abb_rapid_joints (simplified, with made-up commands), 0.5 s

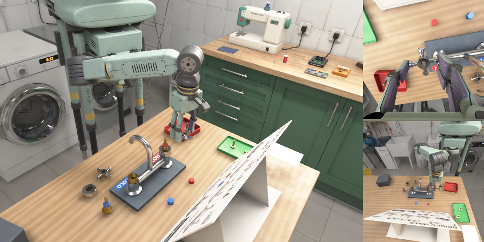R joints 54 114 -75 90 -66 104 36, 724 -33 141, 0 -2 -100, 12 -99 2, 57. Torso joints 599. Base. Camera 1291 -498 681, -65 52 -56, 59 80 6
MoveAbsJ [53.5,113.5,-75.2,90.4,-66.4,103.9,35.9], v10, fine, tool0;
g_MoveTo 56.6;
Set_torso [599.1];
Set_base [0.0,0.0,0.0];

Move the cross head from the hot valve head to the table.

MoveAbsJ [46.3,108.2,-83.1,94.3,-71.9,95.4,43.1], v300, fine, tool0;
g_MoveTo 47.6;
Set_base [-0.1,-0.1,0.0];
